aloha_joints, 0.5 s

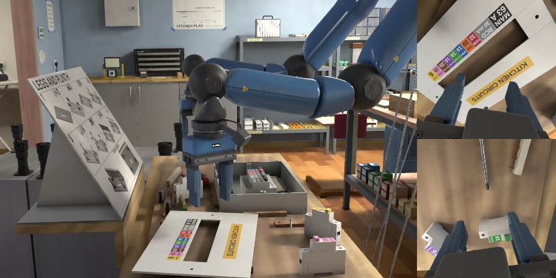R joints 6 32 68 0 -100 -104, 619 -269 114, -1 0 -100, 99 15 -1, 59. L joints 11 31 69 0 -100 -73, 608 320 115, 0 0 -100, -88 -47 0, 59. Torso joints 806. Base. Camera 652 1203 414, -5 -98 -20, -100 5 -1
[0.196, 0.539, 1.211, -0.002, -1.747, -1.282, 0.62, 0.098, 0.558, 1.179, -0.002, -1.745, -1.816, 0.62, 0.806, 0.000, 0.000, 0.000]

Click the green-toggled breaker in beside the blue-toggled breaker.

[0.196, 0.539, 1.210, -0.002, -1.747, -1.283, 0.62, 0.164, 0.646, 1.025, -0.004, -1.667, -1.902, 0.62, 0.806, 0.000, 0.000, 0.000]
